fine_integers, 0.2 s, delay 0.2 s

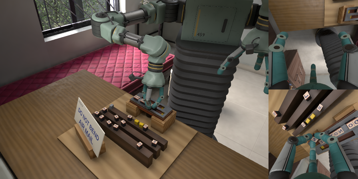R 459 -202 139, 28 -1 -96, -95 12 -28, 10, tips 0 -12 147, 12 5 148, -13 6 148. L 462 110 344, 0 0 -100, 0 -100 0, 142, tips 0 82 147, 71 -41 147, -71 -41 147. Base. Camera 1075 -83 659, -78 -24 -58, -30 95 0
45882,-20220,13851,-19429,21855,-2874,1049,0,-1204,14684,1248,502,14755,-1315,551,14768,46244,10983,34429,-31406,-35,38,14210,0,8202,14656,7110,-4105,14652,-7109,-4104,14653,0,0,0

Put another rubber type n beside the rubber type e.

44661,-15512,12948,-15689,24531,-3870,0,0,-1189,14680,497,363,14433,-633,405,14518,46249,11124,34420,-31406,-34,48,14210,0,8202,14656,7110,-4105,14652,-7109,-4104,14653,-6,3,-1
